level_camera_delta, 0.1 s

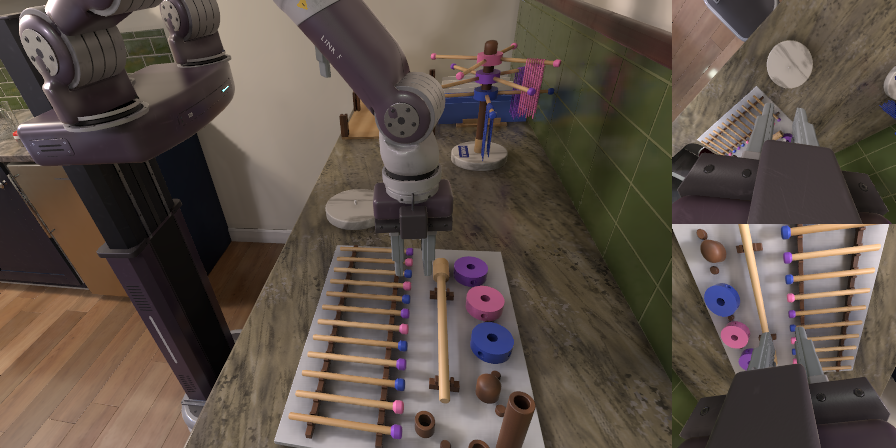R 70 363 410, 2 100 0, -99 2 12, 28. L -23 168 770, 0 100 1, 89 0 46, 26. Base. Camera 508, -6 57 82, 99 11 0

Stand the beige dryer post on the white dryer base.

R527534493499509498500 L507492502500470500500 B500500500
